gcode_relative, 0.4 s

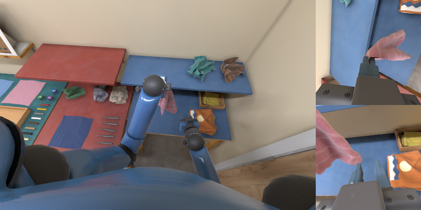R 462 -113 1052, 84 11 -53, 13 -99 0, 29. L 526 26 1218, 61 -12 -78, -79 -3 -61, 2. Base. Camera 98 7 1754, 51 6 -86, 11 -99 0

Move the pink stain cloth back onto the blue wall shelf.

T1 G91 G1 X-26.1 Y28.6 Z-9.1 A0.9 B-4.5 C2.4 S36.7
T2 G91 G1 X0.0 Y0.0 Z0.0 A0.0 B0.0 C0.0 S0.0
